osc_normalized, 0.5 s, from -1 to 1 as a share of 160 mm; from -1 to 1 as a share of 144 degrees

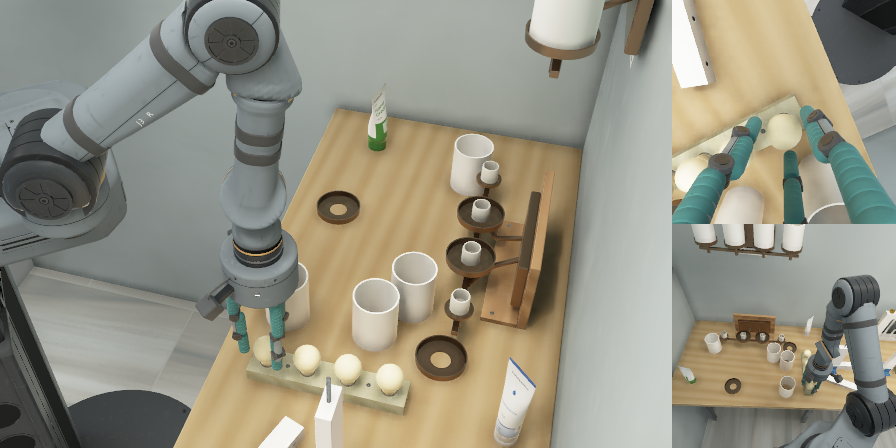R 293 -229 61, -1 0 -100, -92 39 1, 51. Camera 120 -940 1010, 26 67 -70, 93 -37 0

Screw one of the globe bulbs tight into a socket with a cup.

[0.000, -0.001, -0.066, 0.000, 0.000, 0.000, 0.29]
